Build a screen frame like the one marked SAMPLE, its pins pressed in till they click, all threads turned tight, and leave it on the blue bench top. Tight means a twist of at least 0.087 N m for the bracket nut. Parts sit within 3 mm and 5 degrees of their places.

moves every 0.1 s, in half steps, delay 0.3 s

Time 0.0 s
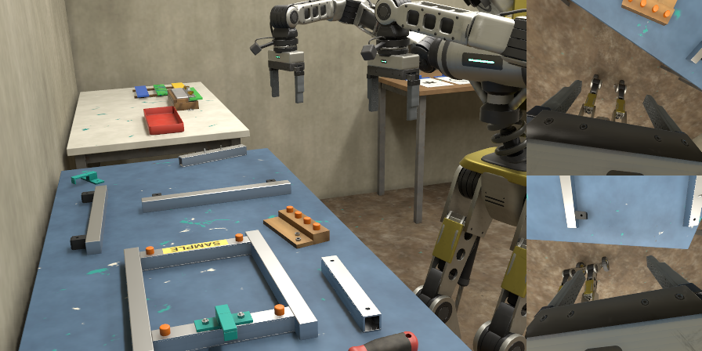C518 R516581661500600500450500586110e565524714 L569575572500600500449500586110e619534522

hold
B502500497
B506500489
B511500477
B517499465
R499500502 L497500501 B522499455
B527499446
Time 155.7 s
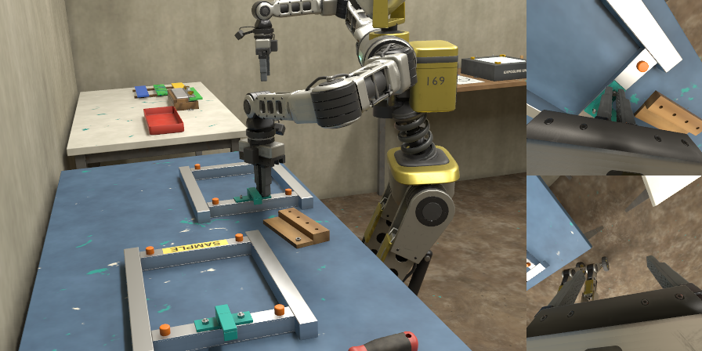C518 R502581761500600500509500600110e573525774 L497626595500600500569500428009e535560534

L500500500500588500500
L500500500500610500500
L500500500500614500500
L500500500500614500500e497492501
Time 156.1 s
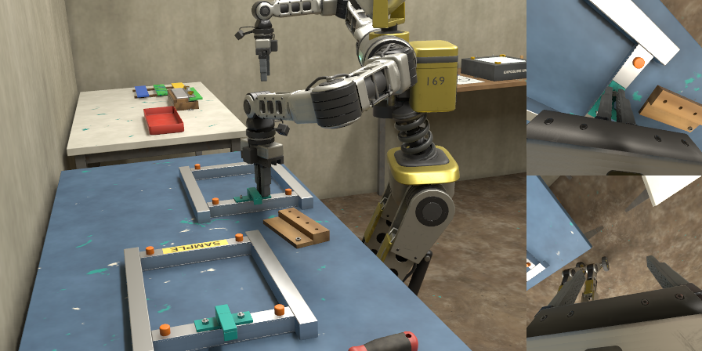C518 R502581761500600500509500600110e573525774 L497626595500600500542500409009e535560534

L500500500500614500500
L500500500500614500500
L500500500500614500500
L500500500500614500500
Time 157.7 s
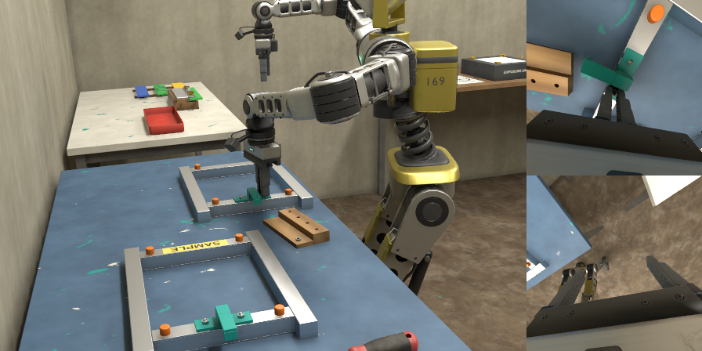C518 R502581761500600500509500600110e573525774 L497626595500600500477500597009e534557535

L500500500500526500500
hold
hold
L499500502500500500510
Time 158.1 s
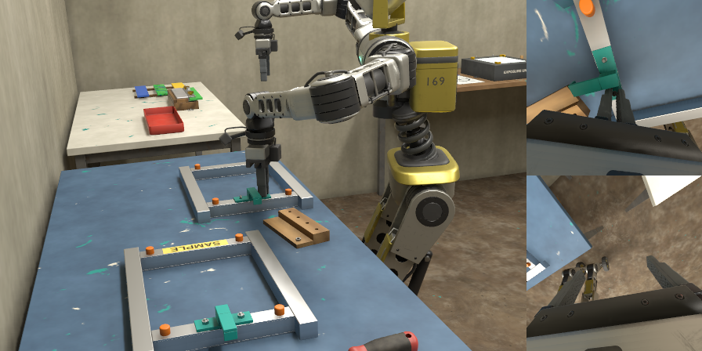C518 R502581761500600500509500600110e573525774 L497626595500600500528500596009e534557535

L499500502500500500506
L500498500500492500500
L501490498500452500500e500490500
L500480500500412500500
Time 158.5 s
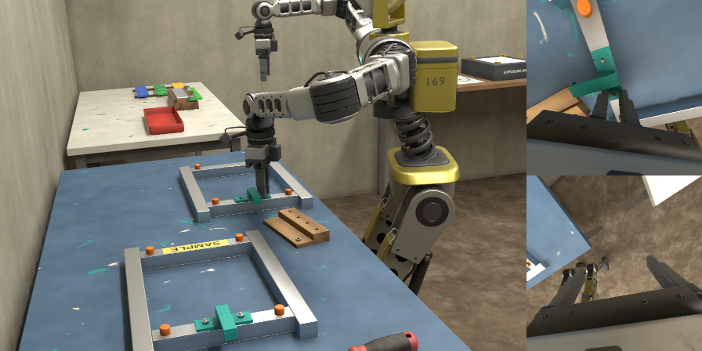C518 R502581761500600500509500600110e573525774 L497626595500600500528500596015e534557535

L500474500500392500500
L502476501500386500500
L500486500500386500500
L500496500500386500500
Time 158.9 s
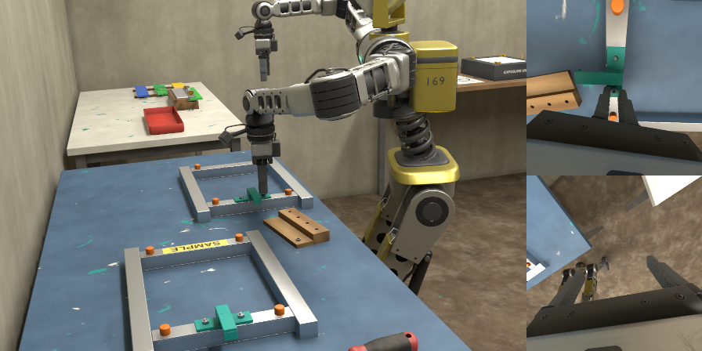C518 R502581761500600500509500600110e573525774 L497622595500600500476500597015e534556534

L501500498500386500500e500496500
L500500500500386500500
L500500500500386500500
L500500500500386500500
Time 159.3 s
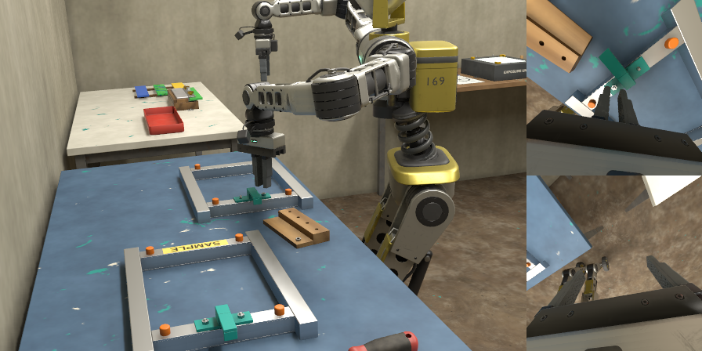C518 R502581761500600500509500600110e573525774 L497621595500600500417500556015e535556534

L500500500500386500500
L500500500500386500500e501496498
L500500500500386500500
L500500500500386500500
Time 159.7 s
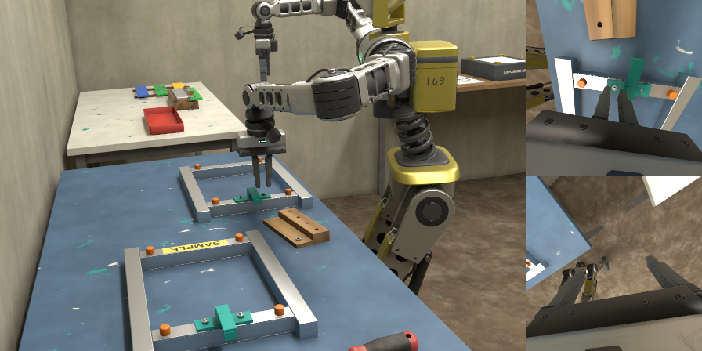C518 R502581761500600500509500600110e573525774 L497621595500600500406500465015e535557534

L500500500500386500500
L500502500500386500500
L500510500500386500500
L500520500500386500500e497504503
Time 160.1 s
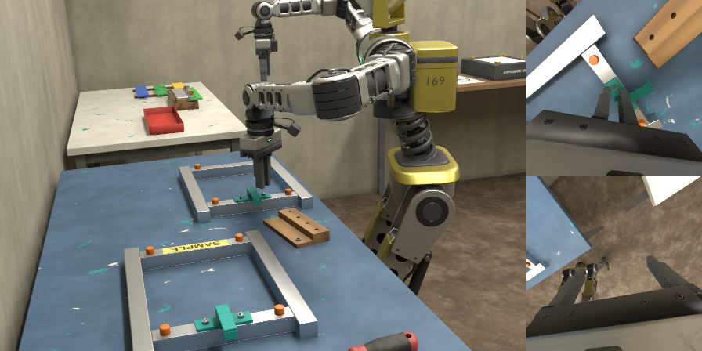C518 R502581761500600500509500600110e573525774 L497621595500600500463500407015e535557534

L500524500500386500500e497506503
L500524500500392500500e497506503
L500516500500432500500
L500506500500474500485
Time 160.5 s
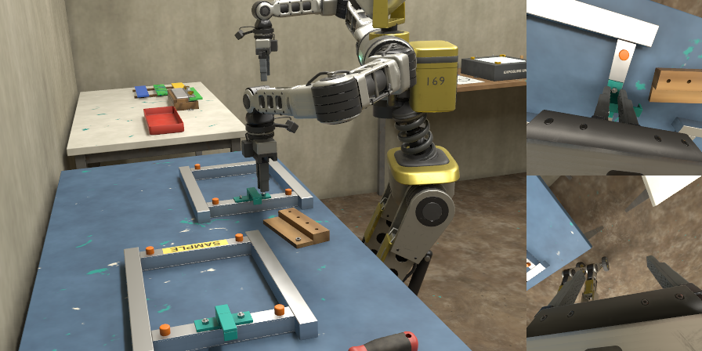C518 R502581761500600500509500600110e573525774 L497623595500600500534500406015e535558534

hold
hold
hold
L500500500500508500500
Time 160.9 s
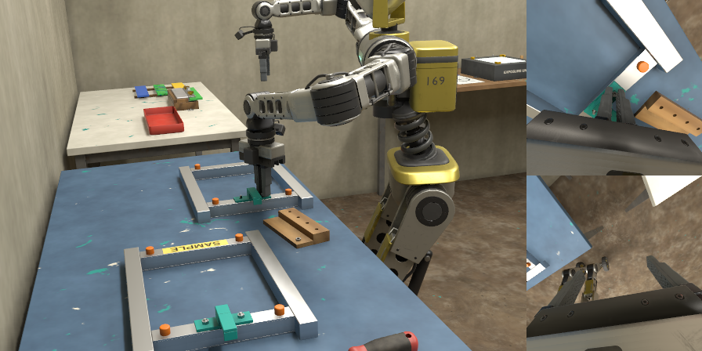C518 R502581761500600500509500600110e573525774 L497626595500600500569500428009e534559534

L500500500500546500500
L500500500500586500500
L500500500500606500500
L500500500500610500500
L500500500500612500500
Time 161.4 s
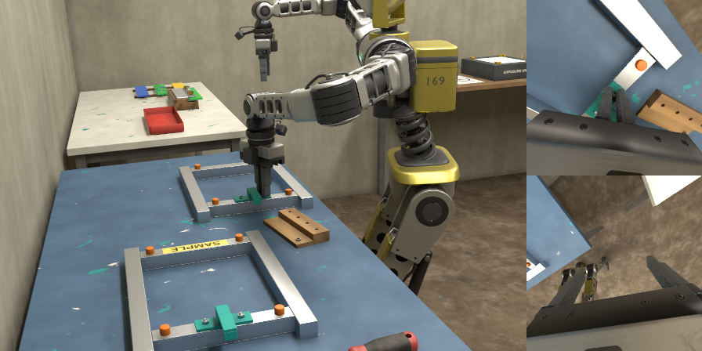C518 R502581761500600500509500600110e573525774 L497626595500600500559500419009e534559534

L499500502500612500500e498492499
L499500502500610500500
L500500500500610500500
L500500500500612500500
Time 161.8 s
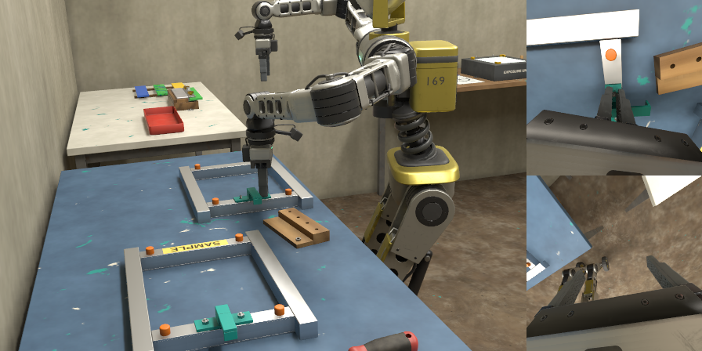C518 R502581761500600500509500600110e573525774 L497626595500600500473500404009e534558535

L500500500500612500500
L500500500500610500500e501494498
L500500500500610500500
L499500502500612500500
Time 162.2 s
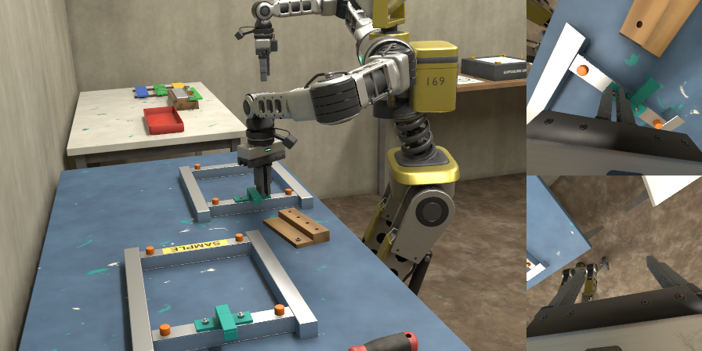C518 R502581761500600500509500600110e573525774 L497626595500600500412500453009e534558535

L499500502500612500500
L500500500500610500500e501494498
L500500500500612500500
L500500500500612500500
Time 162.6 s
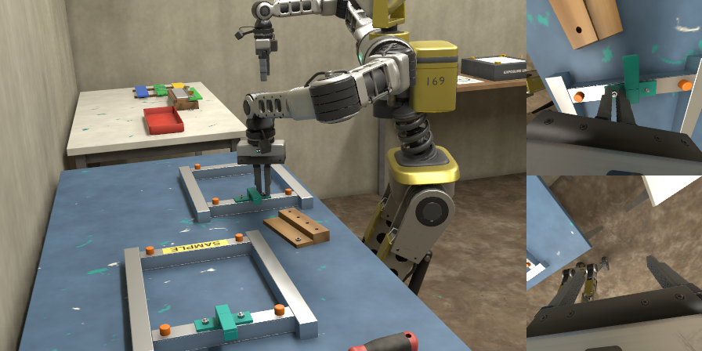C518 R502581761500600500509500600110e573525774 L497626595500600500405500532009e534558535

L500500500500604500500
L500500500500566500500
L500500500500526500500
hold
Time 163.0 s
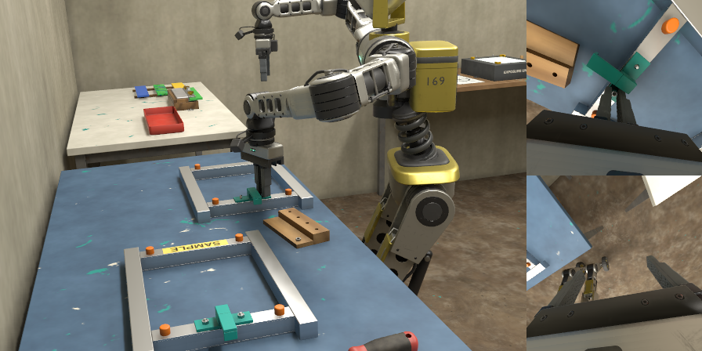C518 R502581761500600500509500600110e573525774 L497626595500600500449500586011e534557535

hold
L500500500500500500510
L500500500500500500505
hold
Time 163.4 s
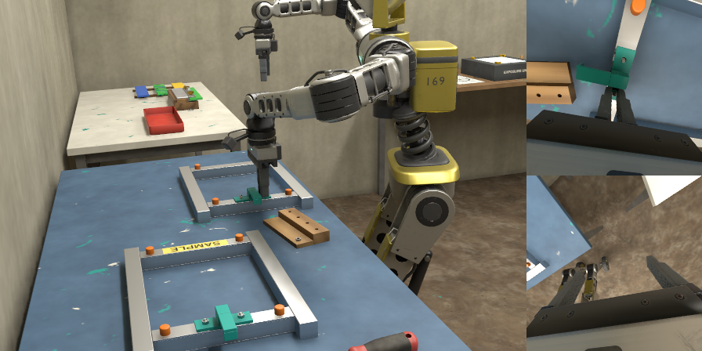C518 R502581761500600500509500600110e573525774 L497626595500600500477500597010e534557535

hold
hold
hold
L500486500
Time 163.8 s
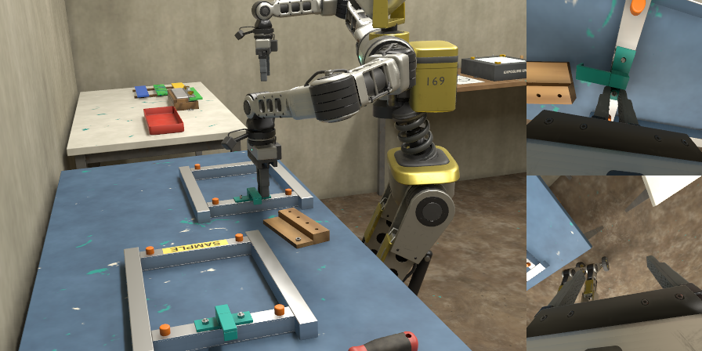C518 R502581761500600500509500600110e573525774 L497626595500600500477500597015e534557535

L501470498500498500503
L503460490500496500500
L507462477500492500500
L515476448500486500500
L523492421500476500500
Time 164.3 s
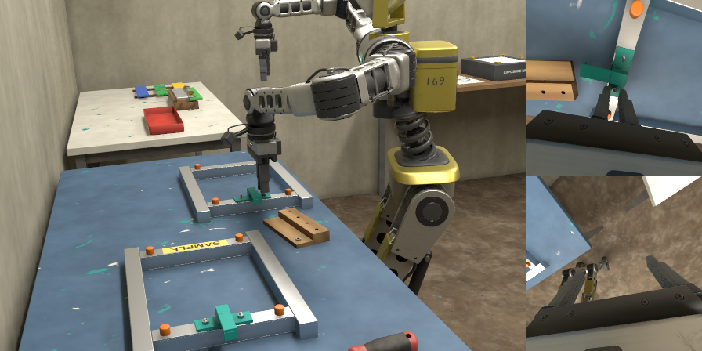C518 R502581761500600500509500600110e573525774 L498621594500600500475500597018e535555534

L531500403500470500500
L534502393500468500500
L534502387500466500500
L534500387500464500500
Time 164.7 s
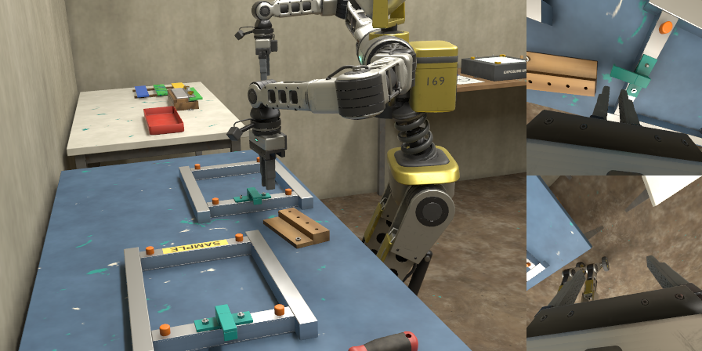C518 R502581761500600500509500600110e573525774 L501618582500600500463500593018e545555528

L534500389498464499500e597504493
L532502393498468499500e587508498
L529508410500474500500e566508504
L521516433501480498500e543504503
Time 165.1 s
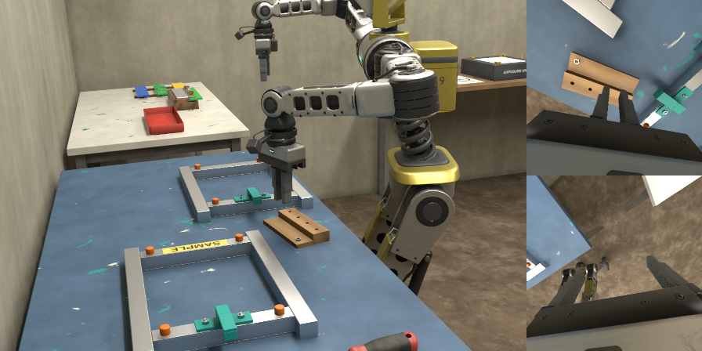C518 R502581761500600500509500600110e573525774 L510618556499600500438500578018e573555522

L510526461498488499500
L503530484498494499500
L501518496
hold
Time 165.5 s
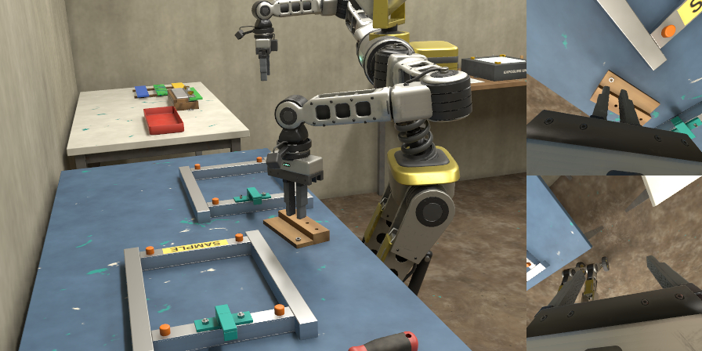C518 R502581761500600500509500600110e573525774 L514620541500600501427499568018e583556522

L500500500
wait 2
L502516501
L502534501500498500500
L500540500
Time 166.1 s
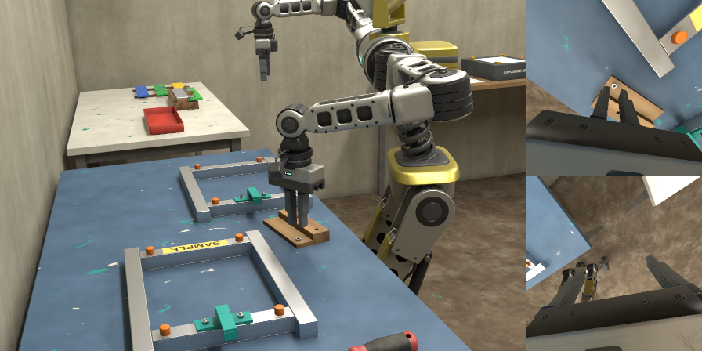C518 R502581761500600500509500600110e573525774 L515624540500600500426500567018e583556522

L499536502
L500524500
hold
L500500500
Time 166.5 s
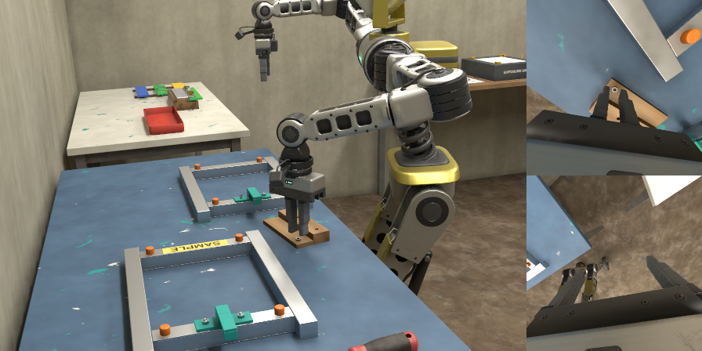C518 R502581761500600500509500600110e573525774 L515629540500600500425500567018e582556522

L499498502500500500482
hold
L500500500
hold
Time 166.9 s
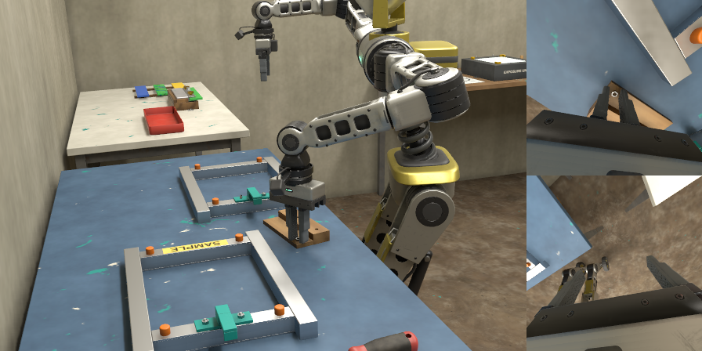C518 R502581761500600500509500600110e573525774 L515632540500600500426500567018e581556522

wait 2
L500484500
L499464502500498500500
L496442507500490500500
L490432518500476500500
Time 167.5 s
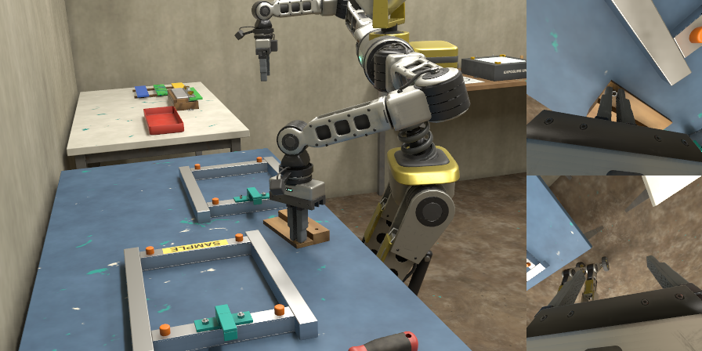C518 R502581761500600500509500600110e573525774 L515632540500600500425500567009e582556522

L479448533500454500500
L470474547500434500500
L463492562500414500500
L458500571502400501500
